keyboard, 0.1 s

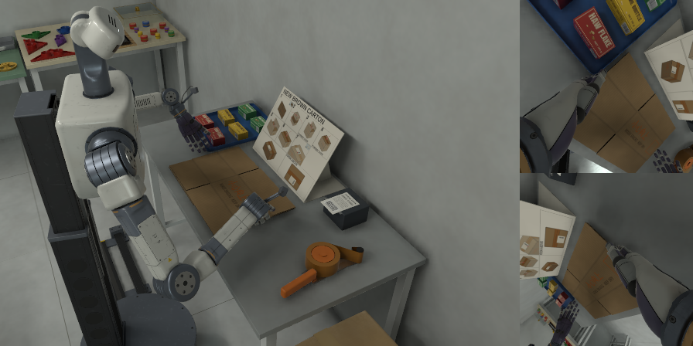R -23 1037 1271, -32 11 94, 37 93 2, 30, tips 56 104 74, 26 143 97, 5 153 102, -18 145 98, -39 120 89. L -223 1049 1642, 59 38 -71, -9 -84 -53, 28, tips 56 -104 74, 26 -140 101, 5 -154 102, -17 -144 98, -39 -120 89. Base. Camera 1154, 0 59 80, 100 0 0

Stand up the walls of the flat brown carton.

R> a2 f1 w4 L> d2 f1 s4
